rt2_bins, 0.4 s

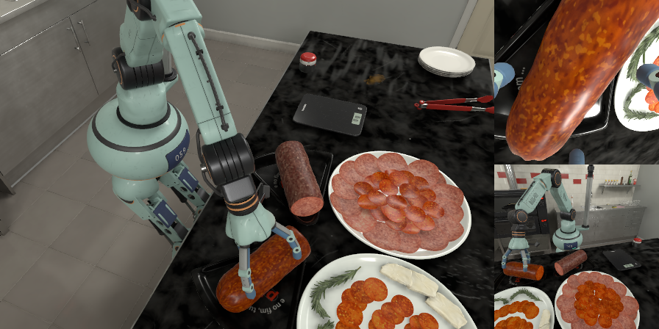R 486 -377 84, 32 -15 -94, 82 -45 35, 126, tips 0 -72 148, 61 35 148, -61 35 148. Camera 592 -713 733, -26 64 -72, 93 37 -1

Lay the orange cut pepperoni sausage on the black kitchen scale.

0 137 124 103 129 128 128 25 128 124 127 134 132 127 122 132 127
